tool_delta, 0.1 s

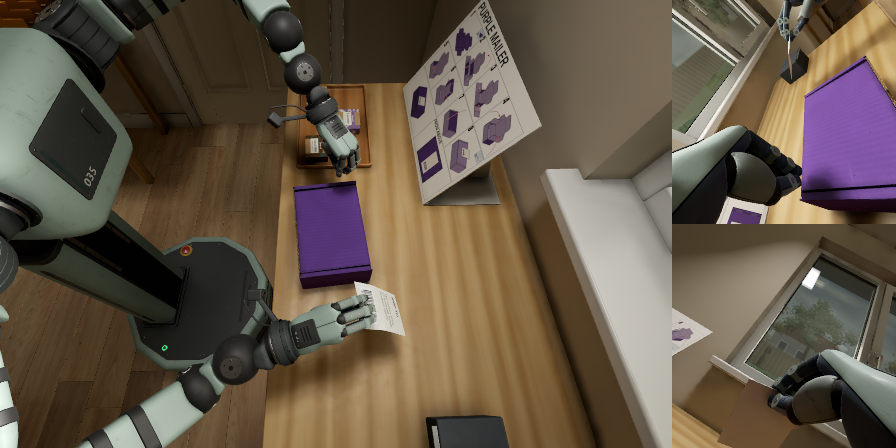R 39 518 138, 79 46 41, 52 -85 -4, 0, tips 13 38 103, 19 45 105, 3 48 105, -10 49 102. L 9 564 435, 9 99 -10, -66 13 74, 0, tips 11 -34 103, 19 -41 105, 4 -41 105, -11 -42 102. Base. Camera 1476, 0 88 48, 100 0 0

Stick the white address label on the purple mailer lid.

R553488509499501501501t503515493i498488495m500495498r500500500 L500500500t500497499i500501500m500501500r500500500 B500500500
